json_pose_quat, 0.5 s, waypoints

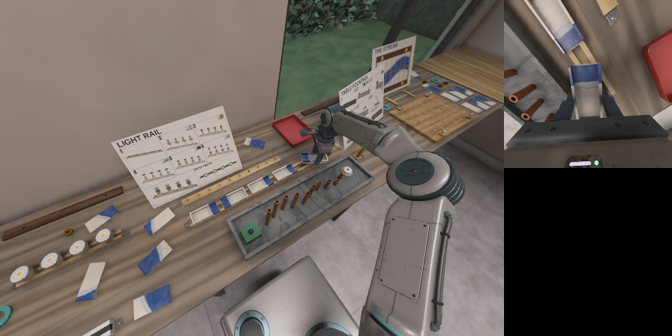R 466 518 81, 0 -1 -100, 49 87 -1, 50. Base. Head 60 54. Camera -40 214 717, 29 51 -81, 87 -50 0
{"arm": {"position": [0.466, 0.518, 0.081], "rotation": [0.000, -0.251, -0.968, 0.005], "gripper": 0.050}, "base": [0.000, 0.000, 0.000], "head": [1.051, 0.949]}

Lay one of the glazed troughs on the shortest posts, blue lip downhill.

{"arm": {"position": [0.478, 0.477, 0.095], "rotation": [-0.002, -0.585, -0.811, 0.006], "gripper": 0.040}}
